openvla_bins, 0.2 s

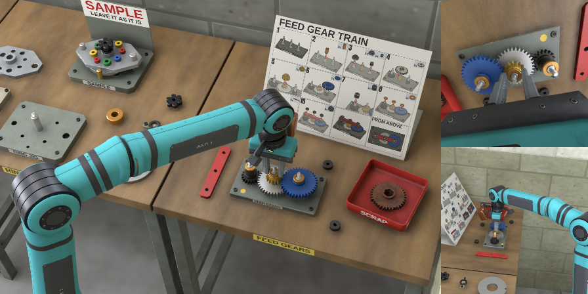R 137 59 1877, 8 64 77, -93 -22 28, 27. Camera 1565, -8 -64 -77

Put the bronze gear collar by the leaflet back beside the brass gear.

128 128 128 128 128 128 102
